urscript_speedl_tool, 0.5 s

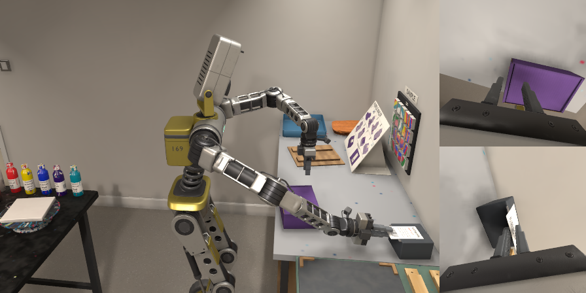R 590 884 1206, 99 13 -4, 13 -99 -1, 12. L 361 806 1566, 0 100 0, -4 0 -100, 40. Base. Camera 961, -1 40 92, 100 3 0

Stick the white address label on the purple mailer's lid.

speedl(in_tool([0.000, 0.023, -0.002, 0.00, 0.00, 0.00]), a=5) # right
rq_move(255) # right
speedl(in_tool([0.000, 0.000, 0.000, 0.00, 0.00, 0.00]), a=5) # left
rq_move(162) # left
set_base([0.000, 0.000, 0.000])
